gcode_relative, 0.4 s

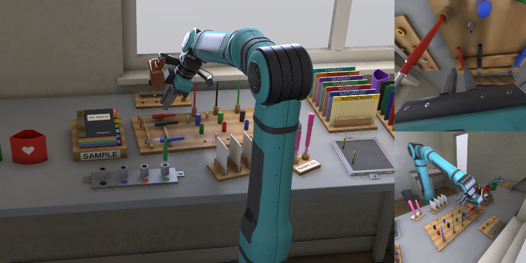R 524 347 71, -1 45 -89, -91 -38 -18, 17. Camera -1189 -23 1047, 84 13 -52, 17 -98 3

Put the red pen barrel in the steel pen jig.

G91 G1 X-2.0 Y-1.8 Z-26.2 A0.2 B-0.4 C-0.5 S17.1
